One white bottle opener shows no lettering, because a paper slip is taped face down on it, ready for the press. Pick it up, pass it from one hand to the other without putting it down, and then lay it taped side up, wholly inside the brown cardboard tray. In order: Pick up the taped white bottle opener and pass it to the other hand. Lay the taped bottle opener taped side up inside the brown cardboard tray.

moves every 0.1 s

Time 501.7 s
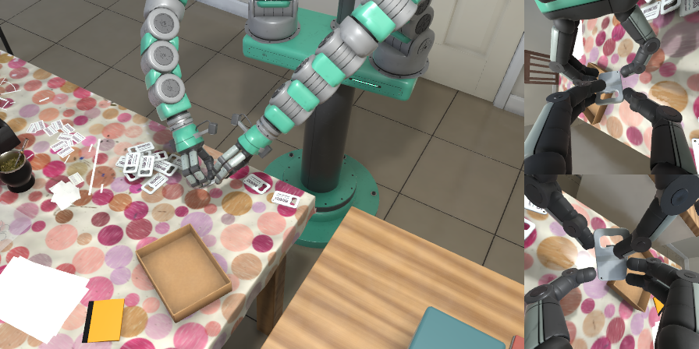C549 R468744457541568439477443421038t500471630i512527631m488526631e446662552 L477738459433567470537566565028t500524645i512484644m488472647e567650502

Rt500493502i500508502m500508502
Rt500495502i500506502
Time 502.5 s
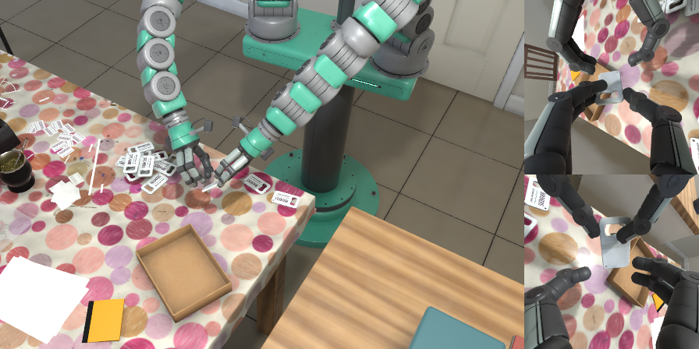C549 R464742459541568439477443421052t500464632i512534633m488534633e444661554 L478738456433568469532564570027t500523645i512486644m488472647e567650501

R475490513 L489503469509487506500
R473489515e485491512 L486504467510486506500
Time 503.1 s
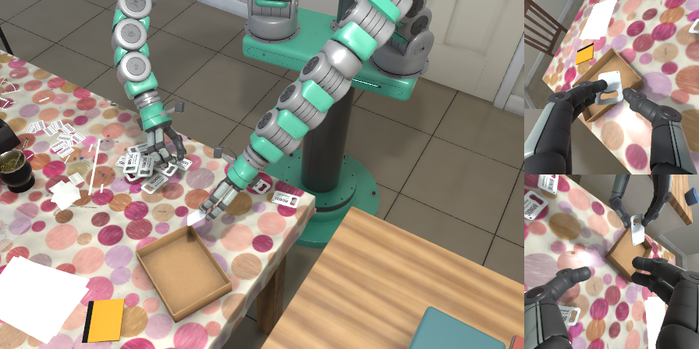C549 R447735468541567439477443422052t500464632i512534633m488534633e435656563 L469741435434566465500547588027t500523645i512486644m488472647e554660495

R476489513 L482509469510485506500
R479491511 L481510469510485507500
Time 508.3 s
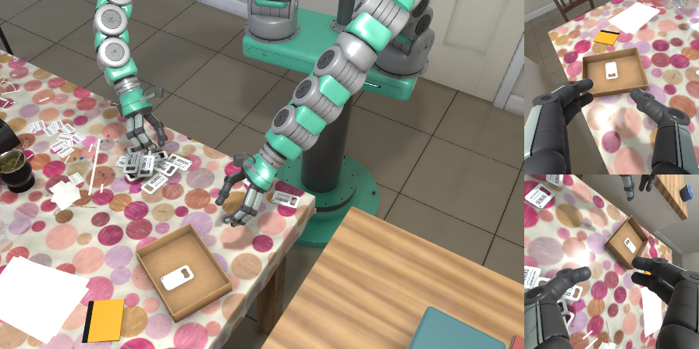C549 R436730474541568439477443421052t500464632i512534633m488534633e431654567 L481736432437565458458517589052t500535646i512466646m488466647e562652495

L505498501
hold
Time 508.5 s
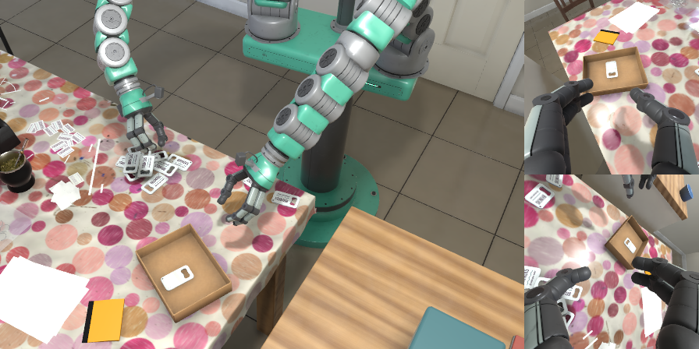C549 R436730474541568439477443421052t500464632i512534633m488534633e431654568 L482735432437566458458517589052t500535646i512466646m488466647e563652495

hold
hold
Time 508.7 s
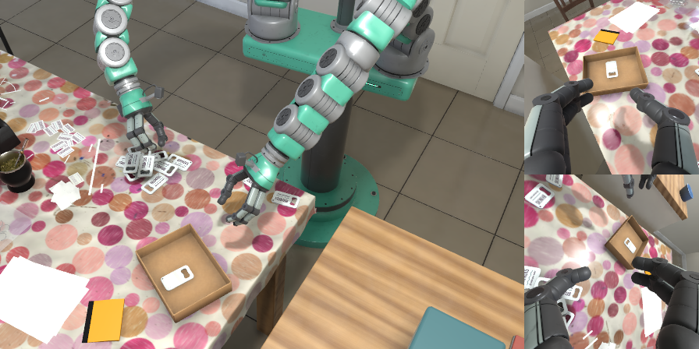C549 R436730474541568439477443421052t500464632i512534633m488534633e431654568 L482735432437566458458516589052t500535646i512466646m488466647e563652495

hold
hold
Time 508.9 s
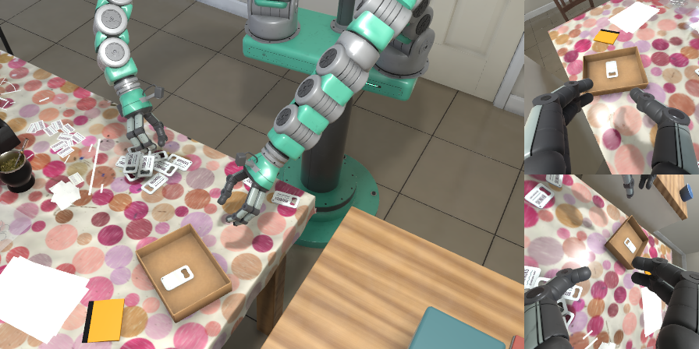C549 R436730474541568439477443421052t500464632i512534633m488534633e431654568 L482735432437566458458516589052t500535646i512466646m488466647e563652495

hold
hold
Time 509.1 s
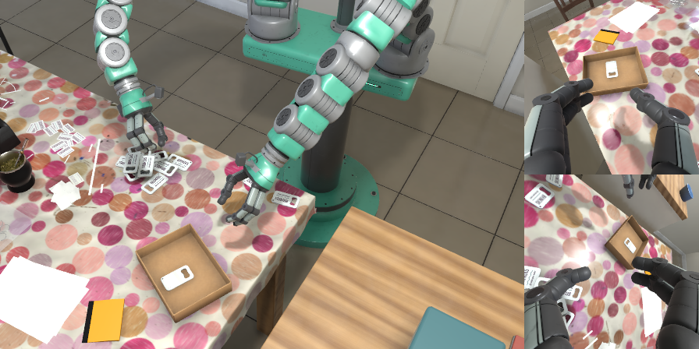C549 R436730474541568439477443421052t500464632i512534633m488534633e431654568 L482735432437566458458516589052t500535646i512466646m488466647e563652495

hold
hold
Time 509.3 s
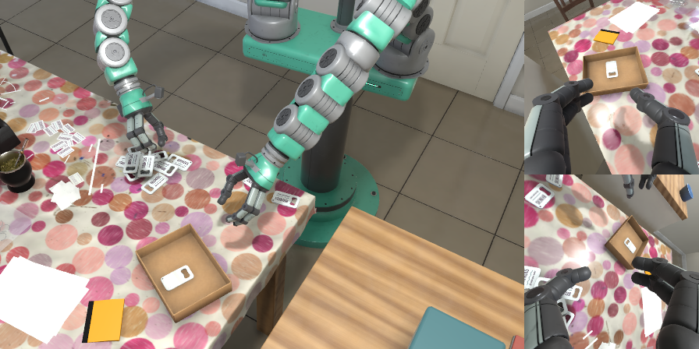C549 R436730474541568439477443421052t500464632i512534633m488534633e431654568 L482735432437566458458516589052t500535646i512466646m488466647e563652495

done
